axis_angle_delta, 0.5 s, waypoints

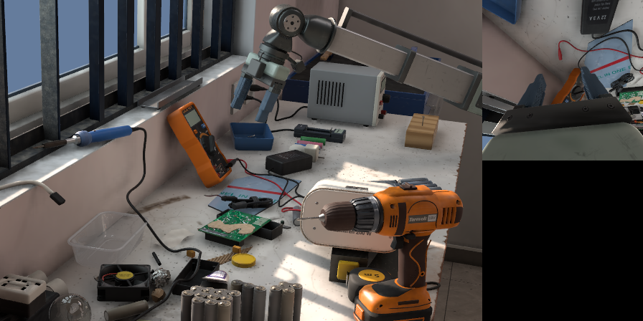R 782 476 140, 29 19 -94, -87 46 -18, 70. Camera 292 2182 605, 27 -91 -31, -95 -30 5

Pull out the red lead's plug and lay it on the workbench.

position: -0.1 -0.3 0.6; rotation: -0.95 -0.32 0.01 0.2
